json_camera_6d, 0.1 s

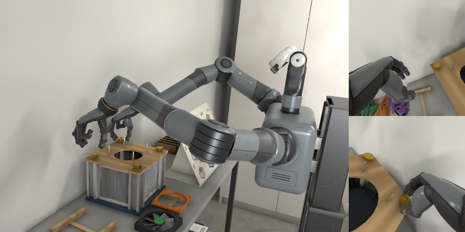R -222 88 1373, -6 95 30, -99 -9 10, 35, tips 17 21 124, 26 72 125, 6 73 124, -13 42 61. L -268 88 1079, -6 95 30, 97 12 -19, 44, tips 17 -17 123, 26 -77 124, 6 -77 125, -13 -40 67. Base. Camera 697, 6 -95 -29
{"right": {"position": [-0.222, 0.088, 1.373], "rotation": [-0.126, 0.291, -0.949, -0.991, -0.090, 0.104], "gripper": 0.035, "thumb": [0.017, 0.021, 0.124], "index": [0.026, 0.072, 0.125], "middle": [0.006, 0.073, 0.124], "ring": [-0.013, 0.042, 0.061]}, "left": {"position": [-0.268, 0.088, 1.079], "rotation": [0.217, -0.278, 0.936, 0.974, 0.123, -0.190], "gripper": 0.044, "thumb": [0.017, -0.017, 0.123], "index": [0.026, -0.077, 0.124], "middle": [0.006, -0.077, 0.125], "ring": [-0.013, -0.040, 0.067]}, "base": [0.000, 0.000, 0.000]}

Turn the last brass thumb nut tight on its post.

{"right": {"position": [-0.222, 0.088, 1.374], "rotation": [0.255, 0.298, -0.920, -0.965, 0.019, -0.261], "gripper": 0.035, "thumb": [0.017, 0.022, 0.124], "index": [0.026, 0.072, 0.125], "middle": [0.006, 0.072, 0.125], "ring": [-0.013, 0.041, 0.065]}, "left": {"position": [-0.268, 0.088, 1.079], "rotation": [0.217, -0.277, 0.936, 0.974, 0.122, -0.190], "gripper": 0.044, "thumb": [0.017, -0.017, 0.123], "index": [0.026, -0.077, 0.124], "middle": [0.006, -0.077, 0.125], "ring": [-0.013, -0.040, 0.066]}, "base": [0.000, 0.000, 0.000]}
